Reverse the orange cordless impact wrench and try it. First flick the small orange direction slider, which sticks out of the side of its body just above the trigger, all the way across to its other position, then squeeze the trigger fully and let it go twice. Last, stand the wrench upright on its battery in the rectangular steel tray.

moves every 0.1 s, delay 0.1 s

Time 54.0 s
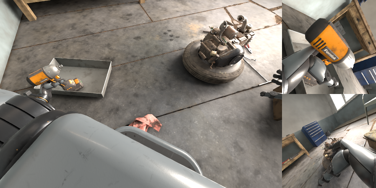C559 R617585311440533573575491566096t517487622i529606623m506607625r482607621e609563173 L373639363566506575574479436093t516502623i530386619m506399624r481387618e383551289

L497466486489501511500i499510505m500505500r501511503
L496473490491500509500i498515504r500503502
L496477493t506492502i499511503r500503501
Lt506487502i499510502m500501500
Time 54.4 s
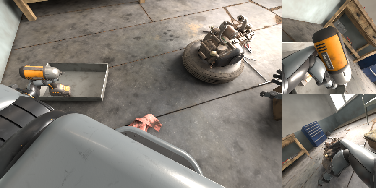C559 R617585311440533573575491566096t517487622i529606623m506607625r482607621e609563173 L372629358566520573575480438085t511504623i528402625m506404624r482395621e386535292

Lt506482502i500507501m500502500r500503501
L498495499497499503500t505485502i500505501r500503501
Lt502491500i500504500m500503500
L501507498t500512499i500497499m500499500r501506500
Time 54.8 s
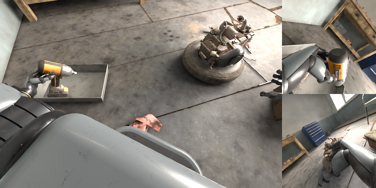C559 R617585311440533573575491566096t517487622i529606623m506607625r482607621e609563173 L371627359565522573576481438065t517489625i528408626m506406624r482398621e386532293

Lt500514499
hold
hold
hold
